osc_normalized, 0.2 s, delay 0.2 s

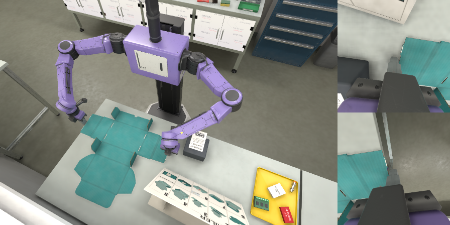R 521 -326 10, 0 0 -100, 4 -100 0, 0. L 500 263 12, 0 0 -100, 3 -100 0, 0. Base. Camera 774 388 958, -47 -21 -86, -38 93 -2

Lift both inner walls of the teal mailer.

[-0.001, 0.020, 0.001, 0.000, 0.000, 0.000, 1.00, 0.004, -0.020, 0.000, 0.000, 0.000, 0.000, 1.00, 0.000, 0.000, 0.000]
